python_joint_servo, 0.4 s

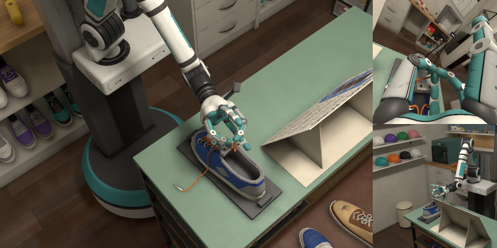R joints -13 18 131 -143 56 -95, 674 10 179, 94 -30 -15, -33 -91 -23, 3, tips 0 -9 133, 100 -32 139, 7 7 134, -6 7 133, -99 -32 139. Torso joints 613. Base. Camera 1087 -420 1114, -48 33 -81, 66 75 -8
arm.servo_j([-0.222, 0.312, 2.291, -2.487, 0.974, -1.654])
arm.gripper.move(0.003)
arm.move_thumb(0.000, -0.009, 0.133)
arm.move_index(0.100, -0.032, 0.139)
arm.move_middle(0.007, 0.007, 0.134)
arm.move_ring(-0.006, 0.007, 0.133)
arm.move_little(-0.099, -0.032, 0.139)
torso.move(0.613)
base.move(0.000, 0.000, 0.000)

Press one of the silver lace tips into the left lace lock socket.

arm.servo_j([-0.243, 0.358, 2.333, -2.496, 1.137, -1.605])
arm.gripper.move(0.000)
arm.move_thumb(0.000, -0.006, 0.131)
arm.move_index(0.099, -0.032, 0.140)
arm.move_middle(0.003, 0.005, 0.131)
arm.move_ring(-0.004, 0.004, 0.130)
arm.move_little(-0.100, -0.032, 0.139)
